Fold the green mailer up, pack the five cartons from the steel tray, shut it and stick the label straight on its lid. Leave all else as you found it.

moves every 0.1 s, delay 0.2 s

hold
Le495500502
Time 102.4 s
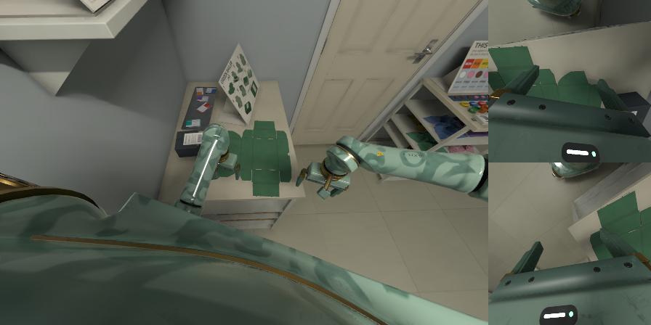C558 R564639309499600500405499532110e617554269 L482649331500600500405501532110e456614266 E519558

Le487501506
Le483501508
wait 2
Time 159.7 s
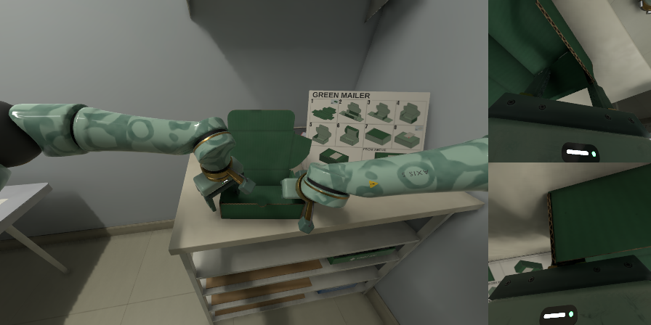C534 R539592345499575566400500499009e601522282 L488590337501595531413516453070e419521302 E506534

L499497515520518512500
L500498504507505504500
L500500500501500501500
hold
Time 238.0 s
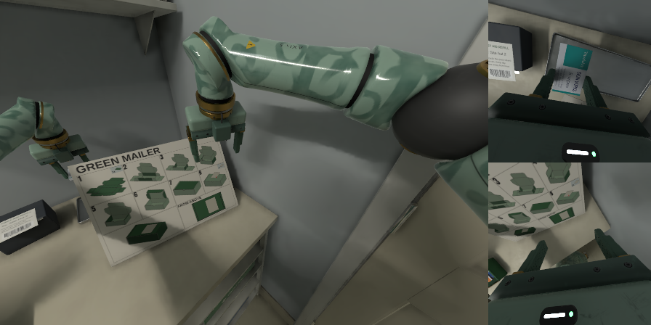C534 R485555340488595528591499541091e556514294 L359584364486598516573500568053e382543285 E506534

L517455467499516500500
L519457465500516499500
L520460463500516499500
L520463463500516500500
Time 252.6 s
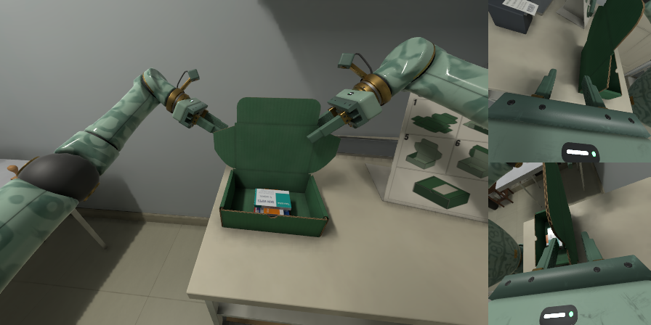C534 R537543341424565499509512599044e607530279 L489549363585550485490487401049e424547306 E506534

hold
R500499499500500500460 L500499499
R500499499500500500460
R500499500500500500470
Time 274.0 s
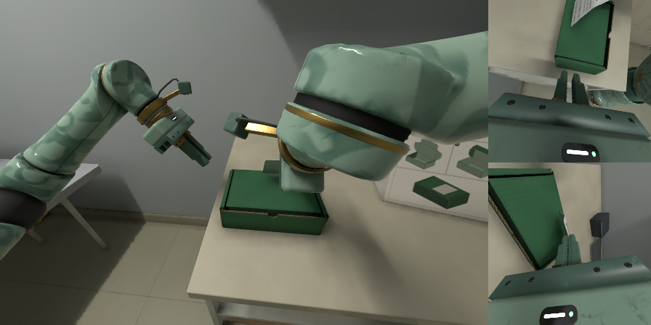C534 R522546320506567574504426567000e590499274 L480556334564577494491500400010e403556296 E506534

R502510497 L502500499
R502514497500500500500 L511502499
R501515497 L522504498
R500515493 L536507496
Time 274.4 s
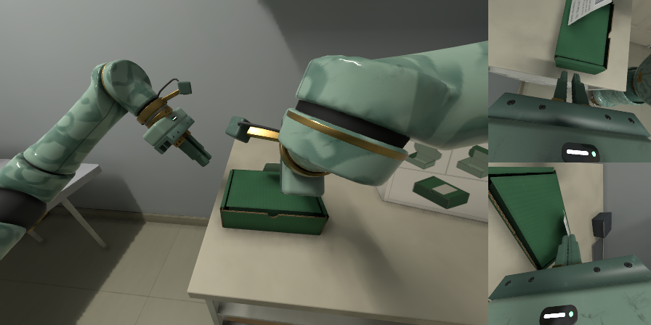C534 R523549319505567574505426567000e591500275 L481556334564577494491500400010e404556297 E506534

R499515489 L550510495
R499515488 L563511494
R499515490 L570511493e552508514
R499514493 L565511493e550508510
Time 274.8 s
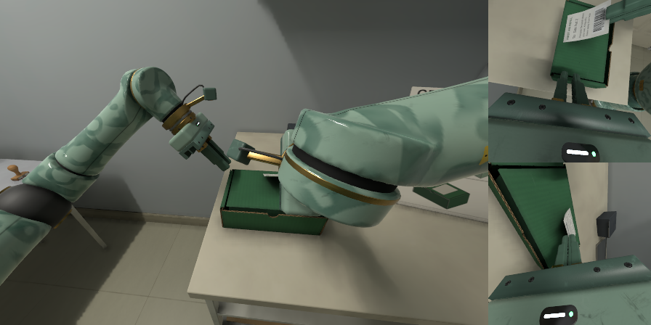C534 R523557316506567574505426567000e590502277 L502561333563577494491500400010e417558303 E506534

R499511495 L552512494
R499506497 L529512497
L510512499500499499500
L501507500
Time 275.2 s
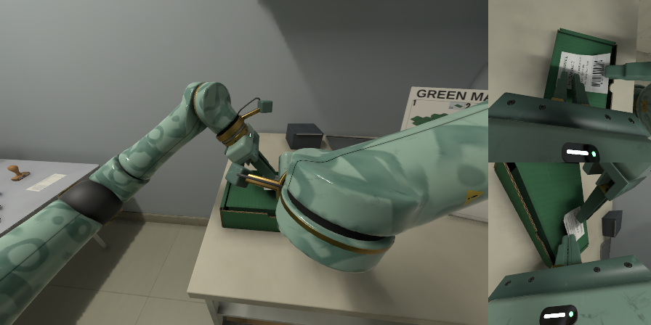C534 R522562314506567574505426567000e588503278 L524566331563577494490500400010e434561306 E506534

L500506500
hold
R500499499
R500499499500500501514
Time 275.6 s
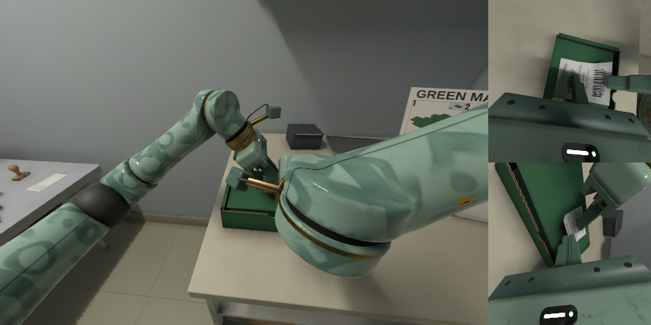C534 R523562314506567574505426567000e588503279 L525567331564576494491500400010e434562305 E506534

R500499499500500501512
R499499498
R499498493499500500500
R499496487497500500500
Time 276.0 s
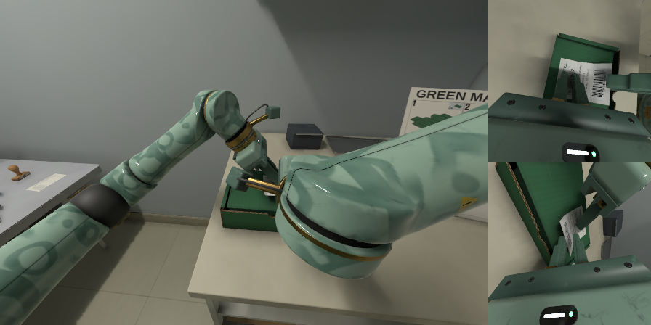C534 R523562314506567574505426567012e588504279 L525567331565576495491501400010e434562306 E506534

R499494483496500500500
R502492481496500500500
R514488484493500501500
R530485489489500501500 L500504500
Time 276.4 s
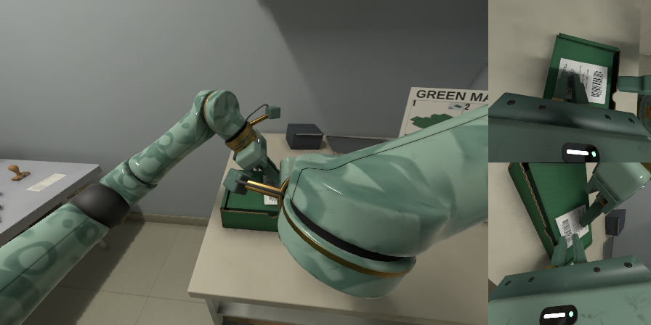C534 R523560307506570571505429570012e588501277 L525567331565576495491501400010e434562305 E506534

R549484496487500501500 L500499500
R562484501487500501500 L500493497
R561487502488500501500 L499493481
R549491501490500501500 L497497467
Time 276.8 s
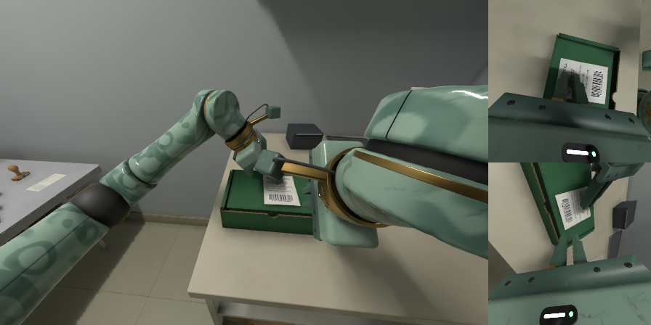C534 R538554304505580559506440580012e611505264 L525567331564576494491500400010e434561305 E506534

R527495500494501500500 L496506475
R510499500 L498511491
R502500501 L499507499
L499499499
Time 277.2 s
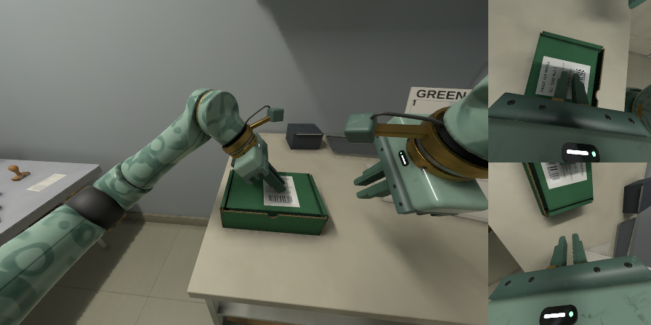C534 R554551304503587550506450587012e621510255 L524567321564577495491500400010e431565304 E506534

L499495494
L499492489
L498495487e500503499
L498502488
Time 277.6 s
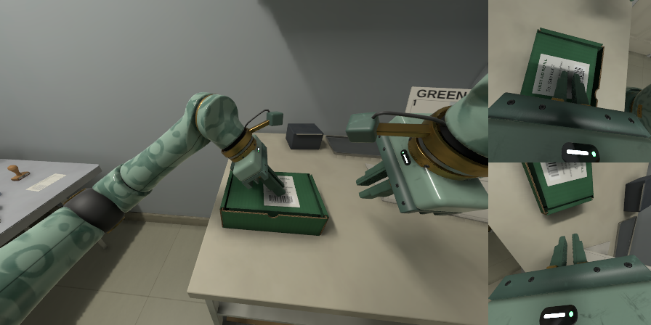C534 R554551305504587549507450587012e621510255 L524566319564577494491500400010e431564304 E506534

L500507492
L500508497
L500502499
L500495500
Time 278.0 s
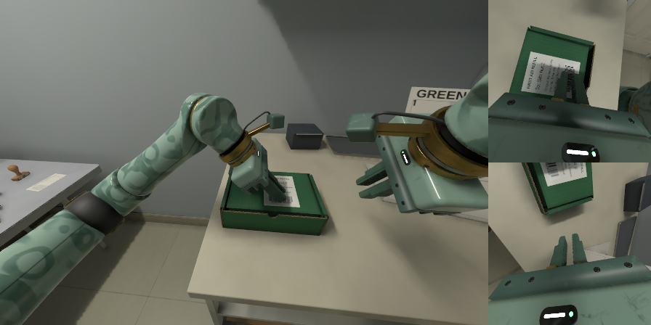C534 R554551305504587549507450587012e621510255 L523568316564577494491500400010e430567304 E506534

L500486500
L500479499
L500484499
hold
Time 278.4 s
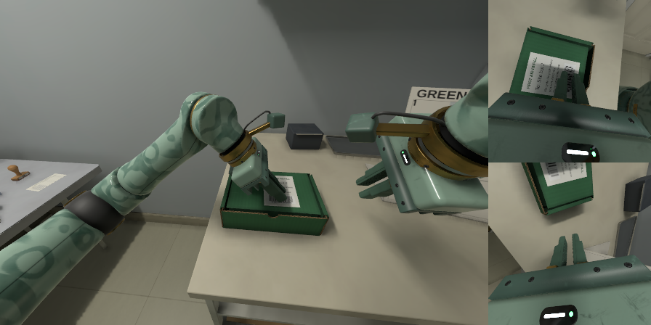C534 R554551305504587549507450587012e621510255 L523564316564577494491500400010e431563305 E506534

hold
hold
hold
hold
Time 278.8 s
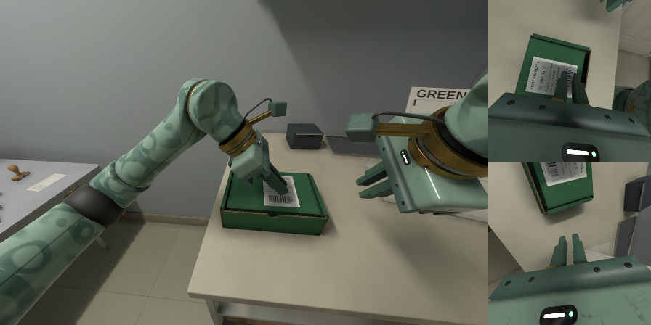C534 R554551305504587549507450587012e621510255 L523561316564577494491500400010e431562305 E506534

hold
L499500500
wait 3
R500499499500500500540 L485495500500500500540
R500499499500500500540 L466489501500500500540
R499499499500500500540 L444482503500500500540e458494492
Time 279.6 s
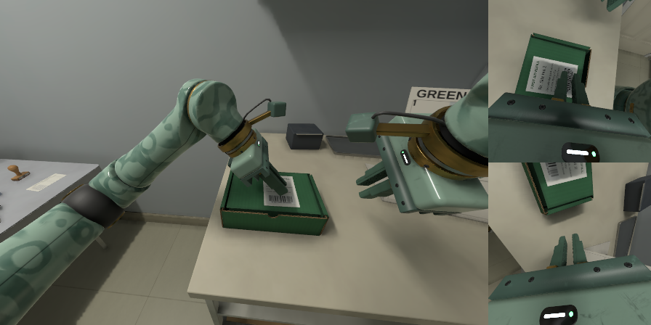C534 R554551305504587549507450587012e621510255 L522561316564577494491500400010e429562305 E506534

R499500499500500500518 L429477504500500500524e447491486
L422475504e443488480
L426476503e448484478
L444482502500501501500e462486481
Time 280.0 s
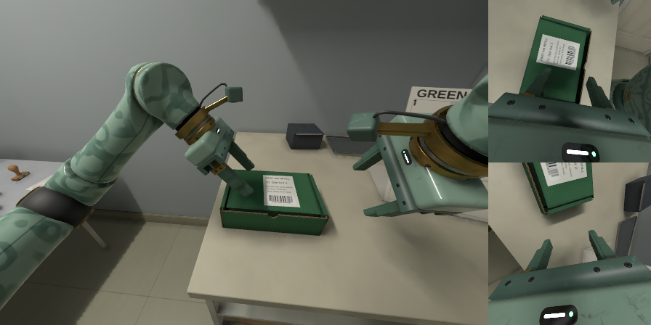C534 R554551305504587549507450587070e621510255 L493552318564576495492500400070e408558299 E506534

L465489501e478490487
L483494500
hold
R500499500
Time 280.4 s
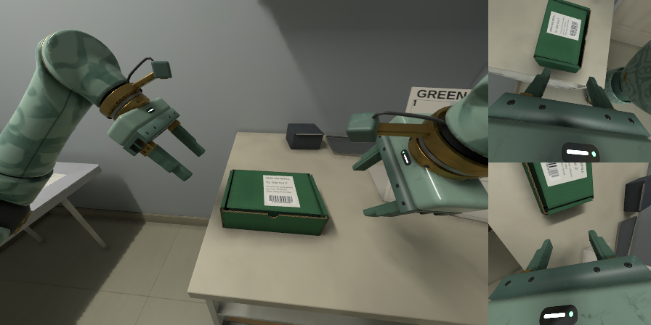C534 R554551305504587549507450587070e621510255 L476547319564576495491500400070e397554293 E506534

hold
hold
hold
L500499500
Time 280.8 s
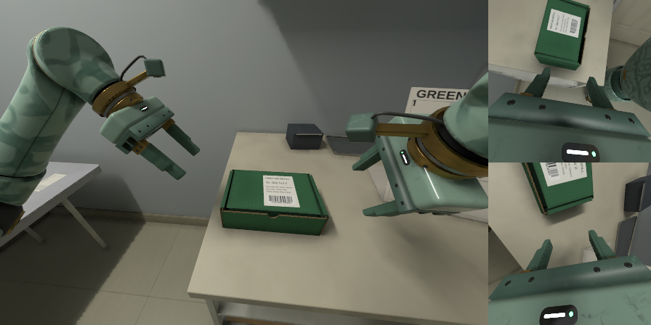C534 R554551305504587549507451587070e621510255 L476547319564577494491500400070e397554293 E506534

hold
hold
hold
hold
hold
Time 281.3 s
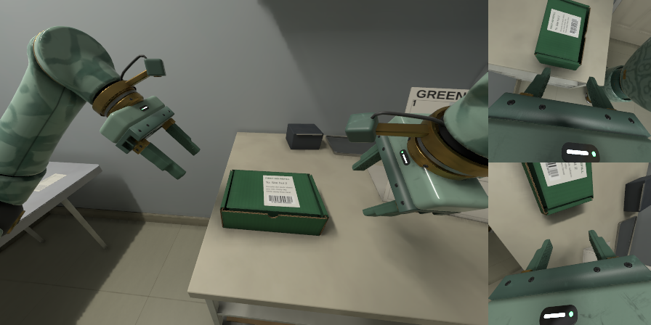C534 R554551305504587549507450587070e621510255 L476547319564577494491500400070e397554293 E506534

hold
hold
hold
hold
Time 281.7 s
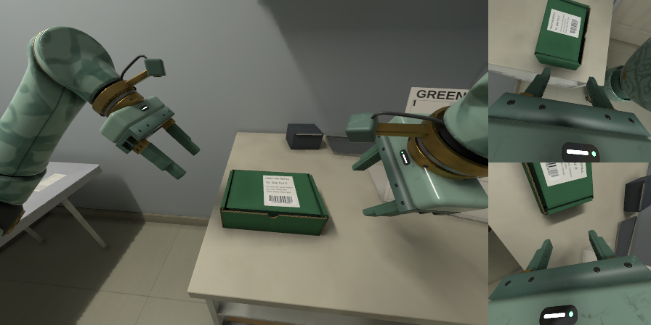C534 R554551305504587549507450587070e621510255 L476547319564577494491500400070e397554293 E506534

hold
hold
hold
hold
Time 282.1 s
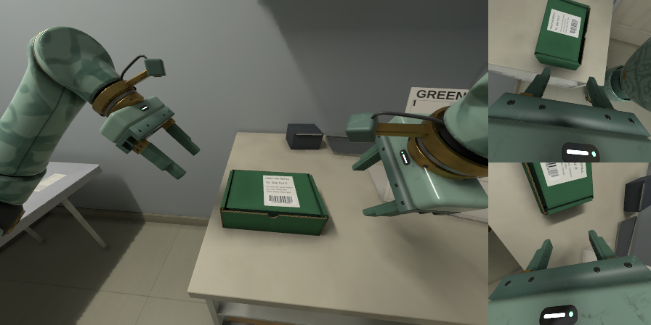C534 R554551305504587549507450587070e621510255 L476547319564577494491500400070e397554293 E506534

done
